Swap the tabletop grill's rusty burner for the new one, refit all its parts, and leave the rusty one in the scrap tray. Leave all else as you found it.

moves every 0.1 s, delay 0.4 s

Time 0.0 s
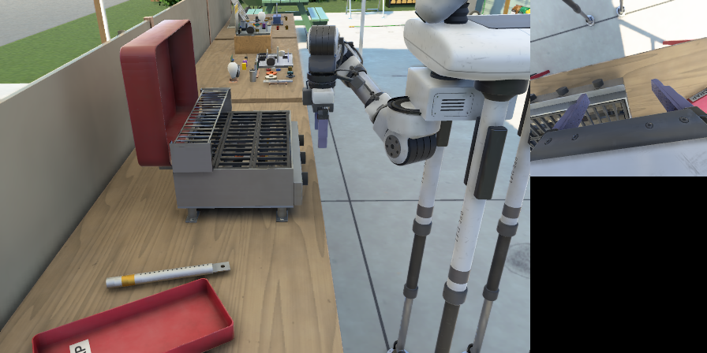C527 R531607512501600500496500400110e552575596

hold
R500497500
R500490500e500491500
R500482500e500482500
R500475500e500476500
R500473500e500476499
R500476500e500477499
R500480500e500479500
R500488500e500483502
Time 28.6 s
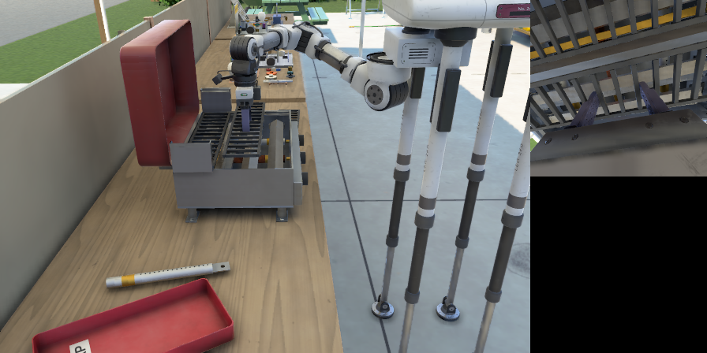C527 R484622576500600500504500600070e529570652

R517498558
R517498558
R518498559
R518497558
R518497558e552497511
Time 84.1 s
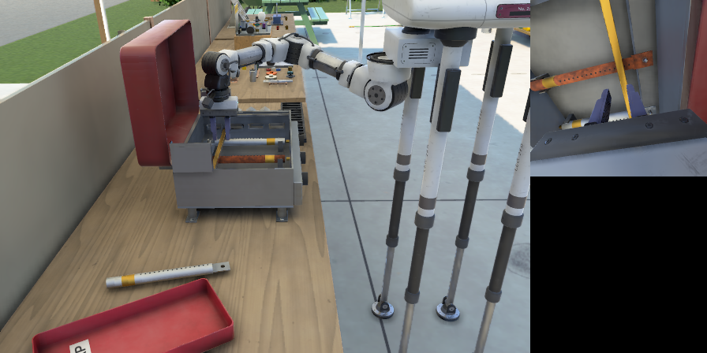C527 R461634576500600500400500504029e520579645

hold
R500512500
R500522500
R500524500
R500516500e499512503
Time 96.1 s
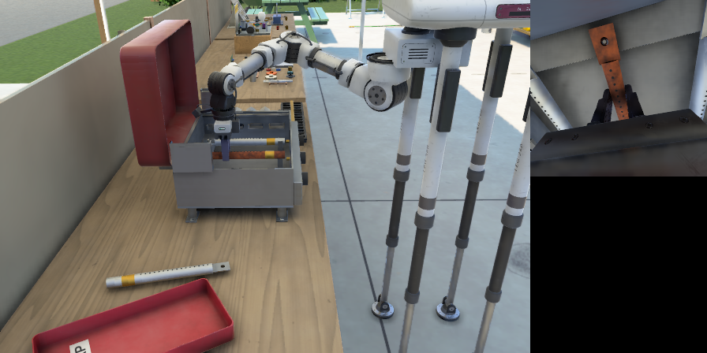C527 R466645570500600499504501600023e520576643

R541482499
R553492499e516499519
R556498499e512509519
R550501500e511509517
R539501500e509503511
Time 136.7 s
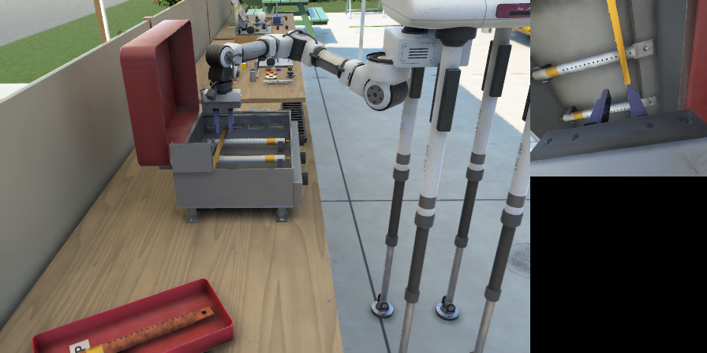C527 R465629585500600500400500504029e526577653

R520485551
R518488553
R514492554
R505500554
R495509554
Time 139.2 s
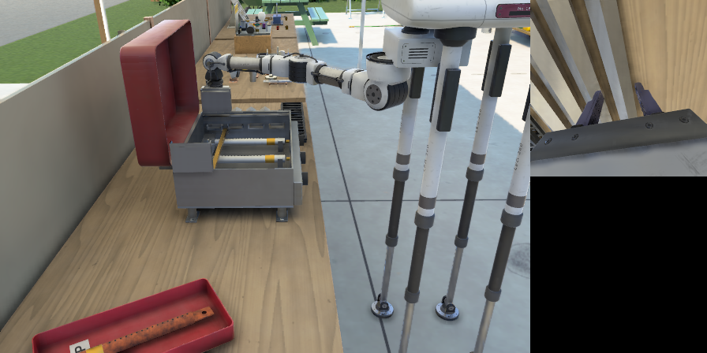C527 R445659694500600499400500504056e529600660

hold
R499500499
hold
hold
hold
R500515500
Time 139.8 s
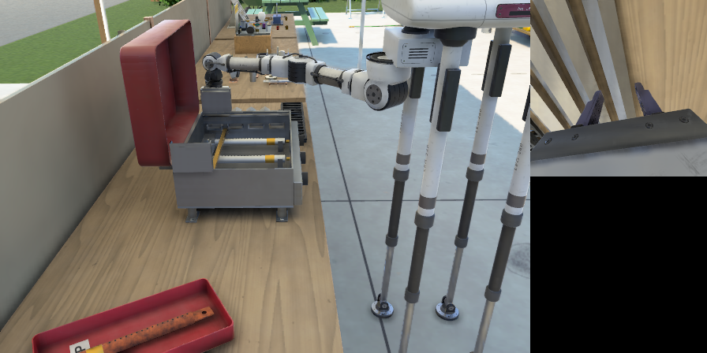C527 R444658694500600500400500504056e529600660

R500528500
R500530500
R499519500
R500508500
R500503500
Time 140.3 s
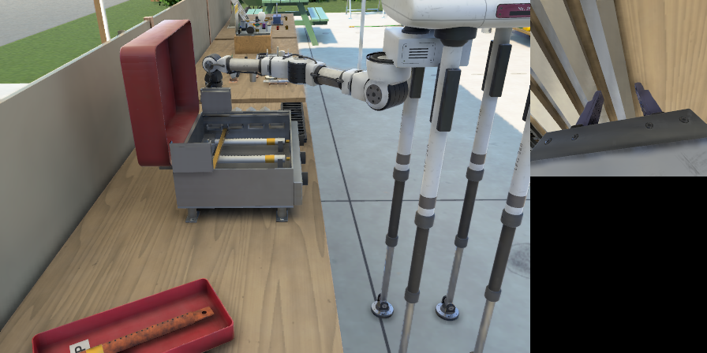C527 R444664694500600500400500504056e528603660

hold
R500501500500500500460
R500501500500500500460
R500501500500500500460
R499501500500500500460
R499501500500500500490
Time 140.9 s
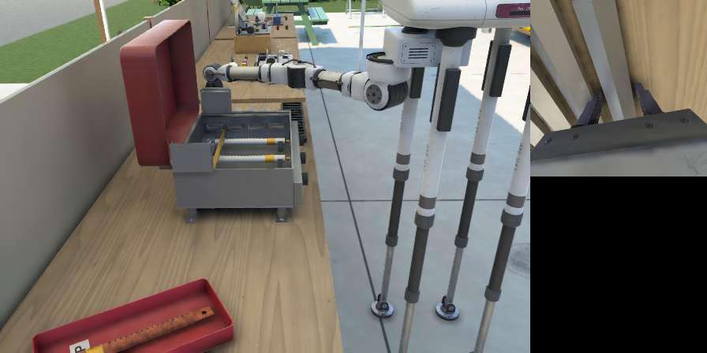C527 R444669694500600500400500504056e528605659

R500501500500500500490
R500501500500500500490
hold
hold
hold
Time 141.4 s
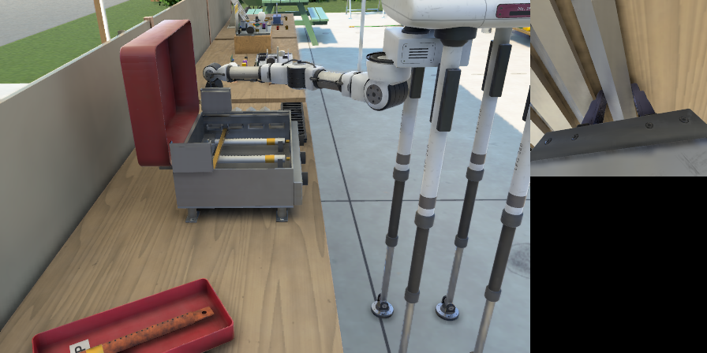C527 R444669694500600500400500504044e528605659

hold
R500490500
R502477500
R510460500
R520450500
R530449500
R537453499
R541456499
R542456498
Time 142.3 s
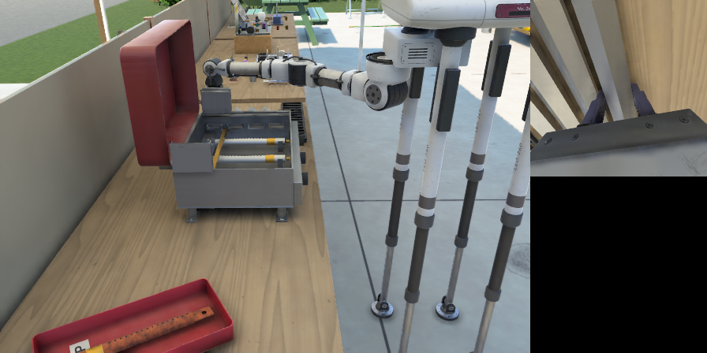C527 R445661694500600500400500504044e530601661

R542457495
R541459490
R537463481
R531468470
R523477457
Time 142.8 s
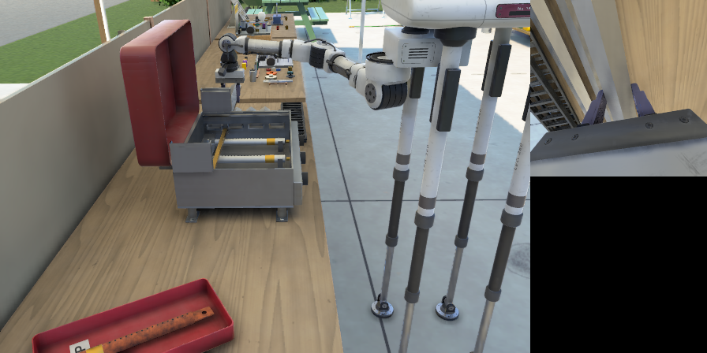C527 R463639693500600500400500504044e552590674

R514484449
R508492444500499499500
R504496442
R502498440
R501499440
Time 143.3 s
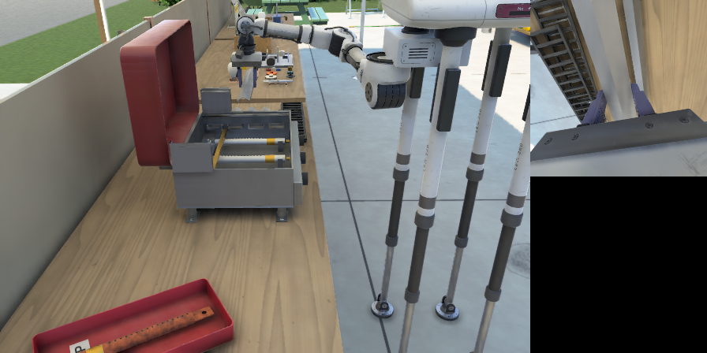C527 R480622681500600500400500505044e569581679

R501499440
R501499440
R502498441
R502498441
R502498441
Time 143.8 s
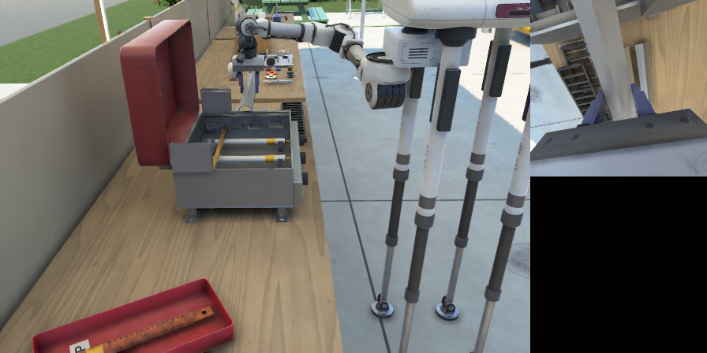C527 R482620653500600500400500504044e567577677

R502498441
R502498441
R501498441
R502499442
R502499442
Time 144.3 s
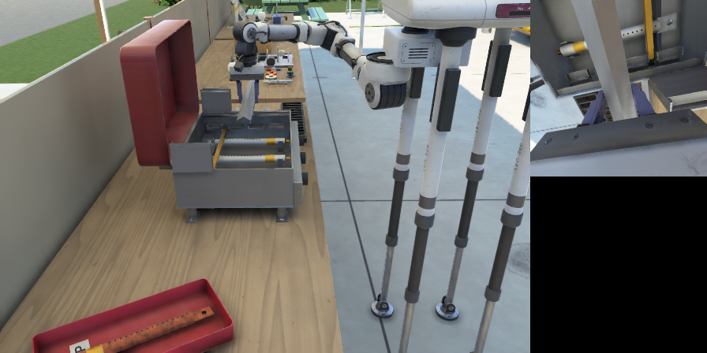C527 R482620620501600500400501504044e554573671

R501499442
R499498442
R492499448
R483501457e465511470
R469504474e467522475
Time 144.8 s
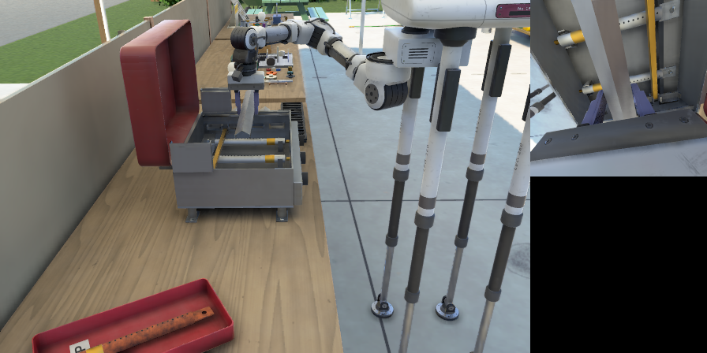C527 R482620591501600500400501504044e538568659

R458506488e473522479
R449507498e480513479
R447507501
R452506502
R462505502
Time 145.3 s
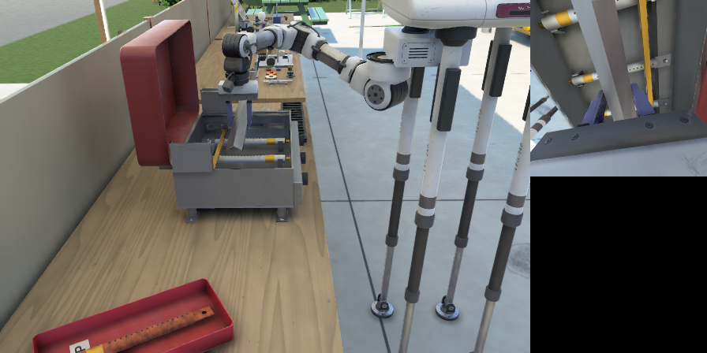C527 R476621571501600500400501504044e524571647

R478502502
R491500502
hold
hold
hold
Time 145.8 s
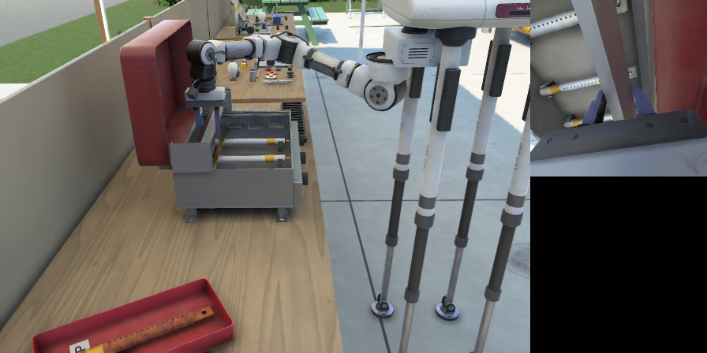C527 R452625570501600500400501504044e514576635

hold
hold
R501498501
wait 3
R500510500
R500520499
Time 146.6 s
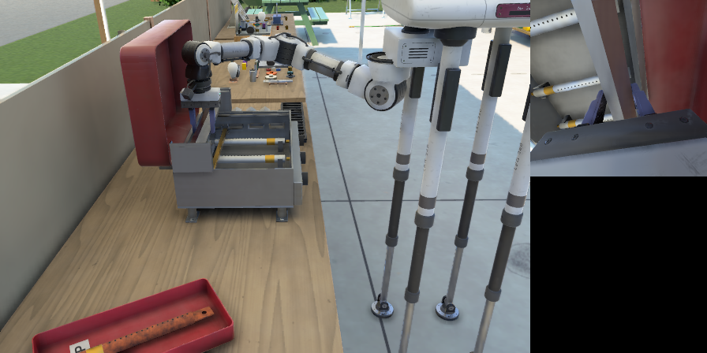C527 R450625571500600500400500504044e513577635

R501528500
R500526500
R500521500
R500514500
R501510500
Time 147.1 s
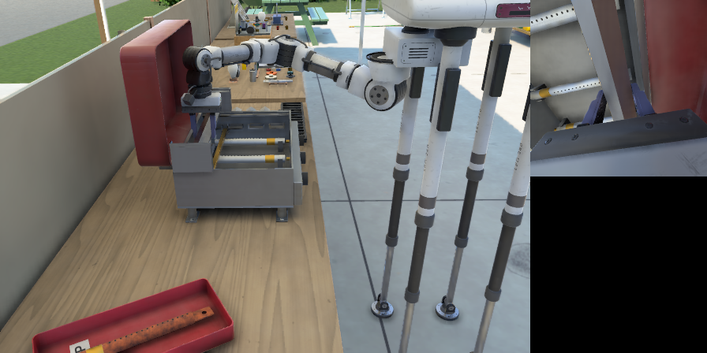C527 R450630571500600500400500504044e513579635

R500507501
R500503500
hold
R500500500
hold
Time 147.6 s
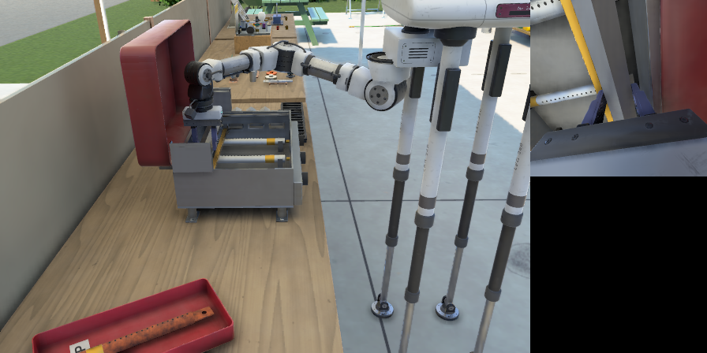C527 R450640571500600500400500504044e513583637

hold
R500501500500500500510
R500501500500500500505
hold
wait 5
R501487501
